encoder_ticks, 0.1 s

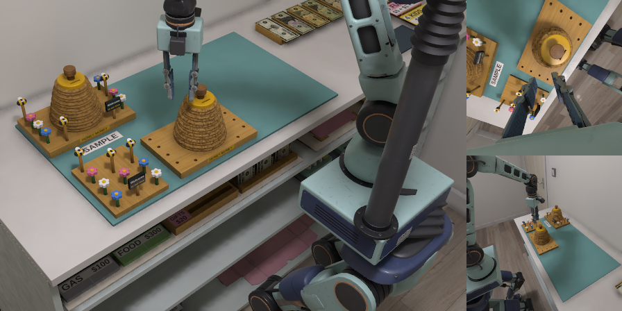R joints -21 19 6 99 -2 62 75, 454 207 204, 0 0 -100, -73 -68 0, 36. Torso joints 313. Base. Camera -430 917 1021, 52 -53 -67, -68 -73 5
1807,2261,2116,3178,2022,2756,2902,36,313,0,0,2048

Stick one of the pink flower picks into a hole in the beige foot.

1766,2305,2134,3156,2012,2734,2919,36,313,0,0,2048
